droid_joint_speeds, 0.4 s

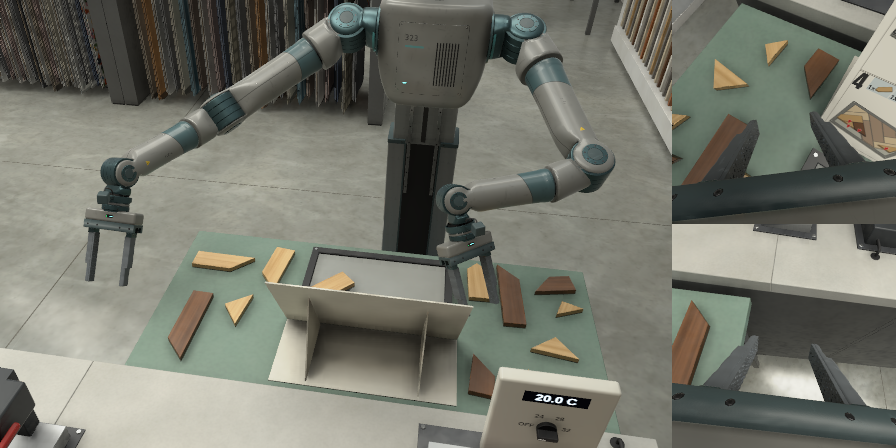R joints 50 48 -22 39 -117 55 -28, 778 -717 957, 62 -2 -79, -3 -100 0, 76. L joints 66 26 -86 96 -144 97 109, 687 173 931, 42 34 -84, 62 -78 0, 77. Torso joints 837. Base. Camera 1749 7 1953, -78 -13 -61, -17 99 0

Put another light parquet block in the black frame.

[0.00, 0.00, 0.00, 0.00, 0.00, 0.00, 0.00, 0.40, 0.01, 0.12, 0.10, -0.30, 0.14, 0.09, 0.29, 0.40, 0.000, 0.000, 0.000, 0.000]
